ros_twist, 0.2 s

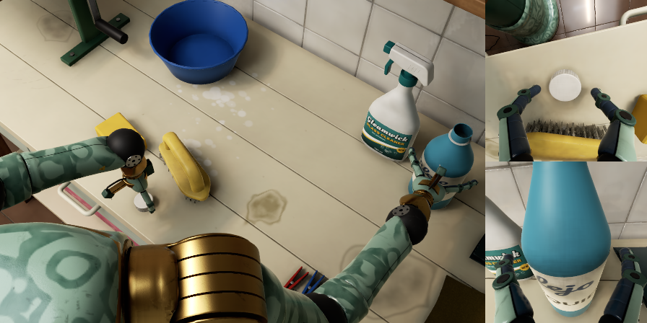R 340 -597 975, 74 -65 -19, -66 -75 -1, 83, tips 0 -61 90, 0 60 90. L 385 -35 884, 0 0 -100, 87 50 0, 55, tips 0 33 96, 0 -33 96. Camera -157 -186 1812, 55 -5 -84, -10 -99 -1

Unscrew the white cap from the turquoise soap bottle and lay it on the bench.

right_twist: {linear: {x: -0.092, y: 0.083, z: 0.038}, angular: {x: 0.00, y: 0.00, z: 0.00}}
right_gripper: {position: 0.083}
right_thumb: {thumb_x: 0.000, thumb_y: 0.000, thumb_z: 0.000}
right_index: {index_x: 0.000, index_y: 0.000, index_z: 0.000}
left_twist: {linear: {x: -0.022, y: 0.018, z: 0.122}, angular: {x: -0.15, y: -0.32, z: 0.00}}
left_gripper: {position: 0.056}
left_thumb: {thumb_x: 0.000, thumb_y: 0.000, thumb_z: 0.000}
left_index: {index_x: 0.000, index_y: 0.000, index_z: 0.000}
